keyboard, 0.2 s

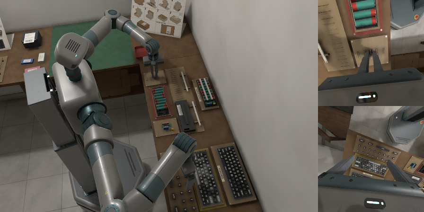R 59 1141 486, 0 100 0, -38 0 93, 128. L -81 1359 1277, 0 100 0, -98 0 -18, 14. Base. Camera 2191, -3 80 60, 100 4 0

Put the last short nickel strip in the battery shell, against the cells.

L> r1 x14
